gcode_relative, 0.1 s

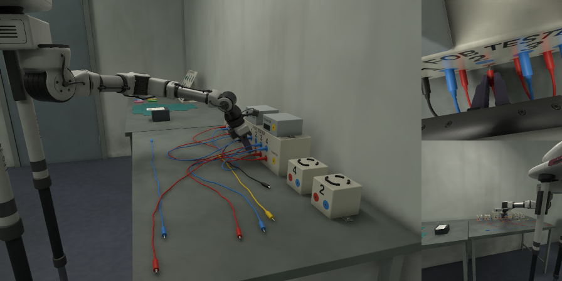R 911 100 861, 43 0 -90, 0 -100 0, 10. Base. Camera 471 -944 1239, 25 93 -29, 97 -26 -1

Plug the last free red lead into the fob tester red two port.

G91 G1 X3.5 Y-0.5 Z-0.4 A0.0 B0.0 C0.0 S0.2
